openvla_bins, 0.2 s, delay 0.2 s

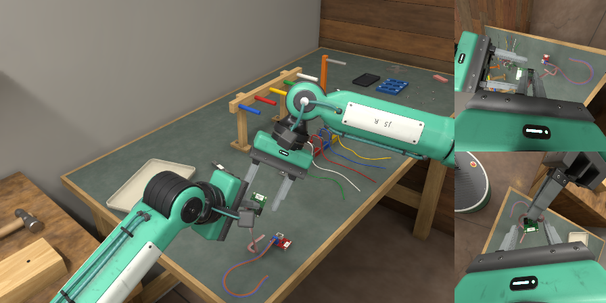R 64 91 801, -39 89 25, -92 -39 -5, 56. L 44 110 775, 59 18 78, -39 92 8, 11. Camera 698, -7 -84 -54

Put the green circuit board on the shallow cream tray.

137 107 122 128 128 128 129 104 126 152 110 115 106 0
